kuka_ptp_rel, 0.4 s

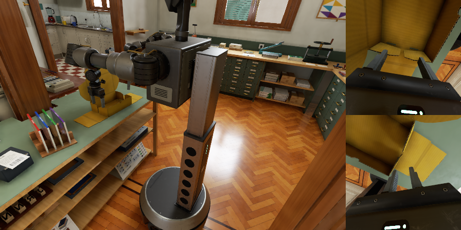R joints 92 25 -106 91 -67 3 116, 560 -165 920, 4 14 -99, 65 -76 -8, 31. L joints 92 7 -116 72 -66 9 65, 588 111 884, 1 0 -100, -100 1 -1, 82. Torso joints 773. Base. Camera -362 818 1479, 40 -76 -52, -87 -49 5

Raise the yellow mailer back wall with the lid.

R: PTP_REL {A1 -3.39, A2 5.92, A3 0.00, A4 -3.94, A5 -2.83, A6 -2.51, A7 13.35}
R: GRIP(6.0)
L: PTP_REL {A1 -0.08, A2 -0.04, A3 -0.04, A4 -0.08, A5 0.06, A6 -0.03, A7 -0.02}
L: GRIP(83.5)
SET_torso({t1 0.8})
